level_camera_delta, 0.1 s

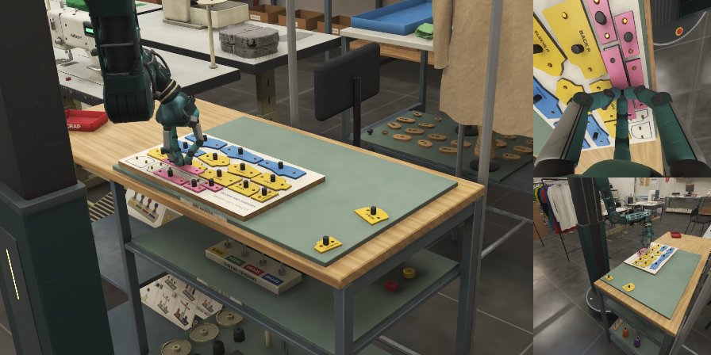R -235 654 1540, 0 100 0, -100 0 0, 7, tips 0 -11 152, 10 6 152, -10 6 153. Base. Camera 725, -2 42 91, 100 5 0

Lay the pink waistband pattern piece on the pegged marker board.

R500502500501500499493t500509496i489494494m512492493 B500500500
